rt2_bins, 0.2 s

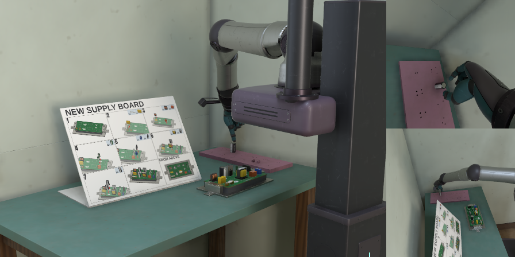R 695 -335 75, -14 -16 -98, 78 -62 -1, 19, tips 15 23 124, 15 71 125, 6 43 74, -10 41 66, -21 39 60. Base. Camera -822 1010 513, 78 -59 -20, -60 -80 0

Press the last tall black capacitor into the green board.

0 128 128 127 128 128 128 204 128 128 128 128 128 128 128 128 128 128 128 128 128 128 128 128 128 128
